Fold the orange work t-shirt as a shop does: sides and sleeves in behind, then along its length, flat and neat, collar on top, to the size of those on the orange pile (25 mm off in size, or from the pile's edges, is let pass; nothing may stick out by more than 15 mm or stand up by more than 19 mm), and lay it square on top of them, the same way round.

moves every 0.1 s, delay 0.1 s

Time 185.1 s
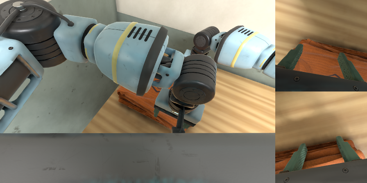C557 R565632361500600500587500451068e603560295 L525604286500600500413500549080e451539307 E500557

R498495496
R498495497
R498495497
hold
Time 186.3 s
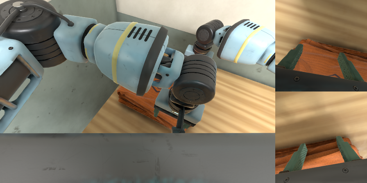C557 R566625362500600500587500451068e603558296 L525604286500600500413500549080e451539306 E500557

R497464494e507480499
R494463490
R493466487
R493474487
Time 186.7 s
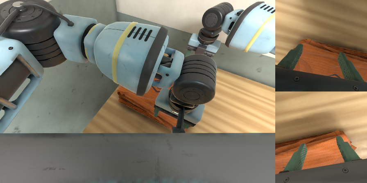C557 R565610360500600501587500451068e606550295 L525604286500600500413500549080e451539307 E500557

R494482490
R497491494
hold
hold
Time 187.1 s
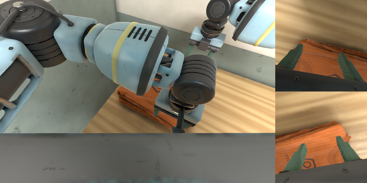C557 R562601356500600501587500451068e609547294 L525604286500600500413500549080e451539307 E500557

hold
R501500498500502501540
R503500495501505502540
R506500492501508503536
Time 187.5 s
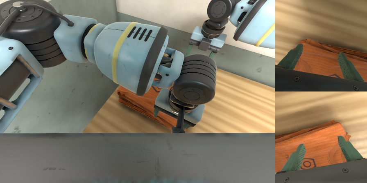C557 R563601355499600501586501449082e609547293 L525604286500600500413500549080e451539307 E500557

R508501490501510503500
R508501488502512504500
R509501485502514505500
R510502484501515506500
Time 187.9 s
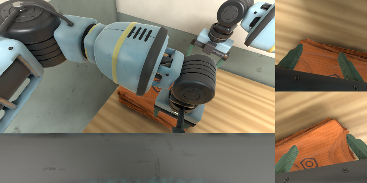C557 R566601350494600504576507436110e616548288 L525604286500600500413500549080e451539307 E500557

R510503484501515507500
R509503484501515507500
R509503484501515506500e518499479
R508503485501514506500
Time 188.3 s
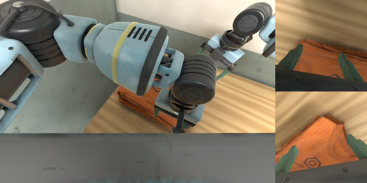C557 R570603343485599508558515420110e625550279 L525604286500600500413500549080e451539307 E500557

R507504485500514507500
R507505484500514508500
R507505484500514508500
R506504485499513507500
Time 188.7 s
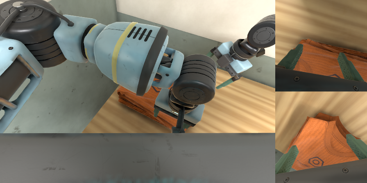C557 R574604336477596513537521410110e632550269 L525604286500600500413500549080e451539307 E500557

R505504485499513507500
R505505486499513508500
R505506485499513509500
R504506485499513509500
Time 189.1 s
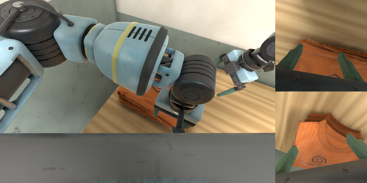C557 R576607330469593517516523404110e637550259 L525604286500600500413500549080e451539307 E500557

R503506485498512508500
R503507486498512508500
R503509486498512509500
R503511485498512509500
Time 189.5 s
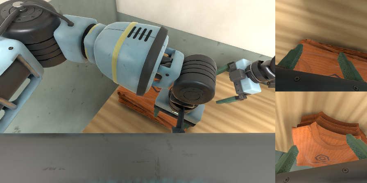C557 R578610324461589522494522403110e641550249 L525604286500600500413500549080e451539307 E500557

R502512485498511509500
R501512485498511510500
R501513485497511510500
R501515485497510510500
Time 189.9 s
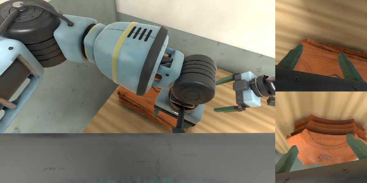C557 R579615317452584527474516405110e644549240 L525604286500600500413500549080e451539307 E500557

R500515485497510509500
R500515486497509509500
R500514488498508508500
R499512490498506507500
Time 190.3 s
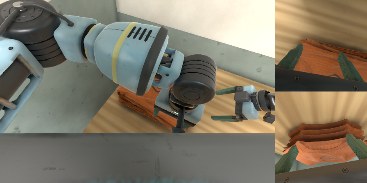C557 R579622311445578531459507409110e645548234 L525604286500600500413500549080e451539307 E500557

R499509491498505506500
R500507494498504505500
R500506495499503503500
hold
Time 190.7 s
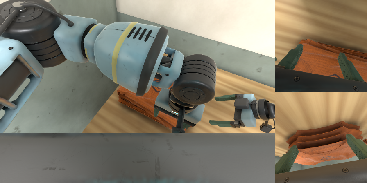C557 R578626307441574533452501412110e645548231 L525604286500600500413500549080e451539307 E500557

R499501499500501501500
hold
hold
R500500500500499500460
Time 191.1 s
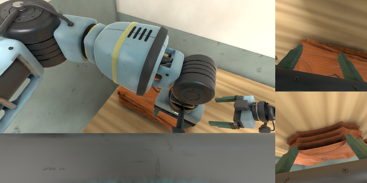C557 R578626307440573534451500413110e645548231 L525604286500600500413500549080e451539307 E500557

R500500500500499500460
R500500501500500500460
R500500500500500500460
R500500500500500500460
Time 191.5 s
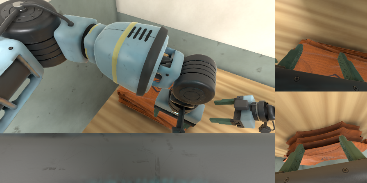C557 R578626307440573533451500413073e645548231 L525604286500600500413500549080e451539307 E500557

R500500500500500500460
R500500500500500500460
R500500500500500500463
hold
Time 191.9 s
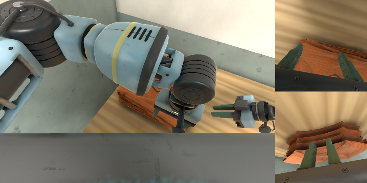C557 R578626307440573533451500413015e645548231 L525604286500600500413500549080e451539307 E500557

hold
hold
hold
R499500502 L499500502
R498500505 L498500504 B497500498
